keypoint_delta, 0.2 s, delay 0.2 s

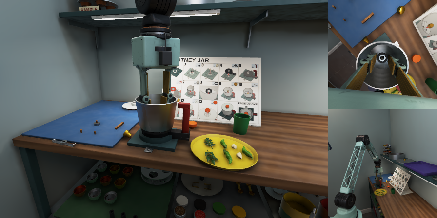R -23 190 501, 0 100 0, 84 0 54, 47. Camera 266, 0 30 95, 100 -1 0

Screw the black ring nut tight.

R500502500513500508488500492
